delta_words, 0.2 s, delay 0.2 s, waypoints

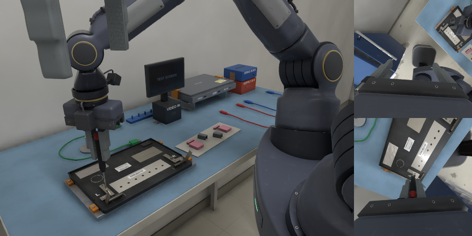R -175 311 521, 0 100 0, 97 0 -26, 15. L -81 44 268, 0 100 0, 21 0 98, 110. Base. Camera 435, -1 40 92, 100 2 0

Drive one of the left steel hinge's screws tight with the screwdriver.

R down 2 near 1 cw 56 close 15 L right 0 tipaway 0 B500500500
